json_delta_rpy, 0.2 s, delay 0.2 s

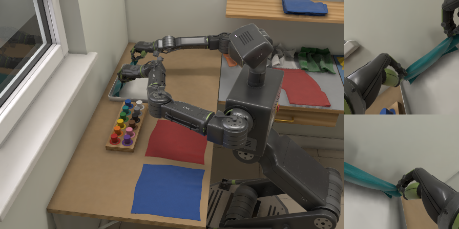R 715 -323 97, 49 4 -87, 87 2 49, 0, tips 16 49 121, 24 53 124, 6 53 124, -10 43 56, -22 42 51. L 670 -124 94, 47 -2 -88, -88 -2 -47, 0, tips 13 -47 120, 23 -45 124, 5 -58 123, -10 -43 56, -22 -42 51. Base. Camera -163 1258 1141, 31 -72 -62, -92 -38 -1

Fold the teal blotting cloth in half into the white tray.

{"right": {"position": {"x": -10.5, "y": -2.7, "z": -9.1}, "rotation": {"roll": 0.5, "pitch": 0.3, "yaw": -0.1}}, "left": {"position": {"x": -10.5, "y": -2.5, "z": -8.9}, "rotation": {"roll": -0.1, "pitch": 0.7, "yaw": 0.5}}}
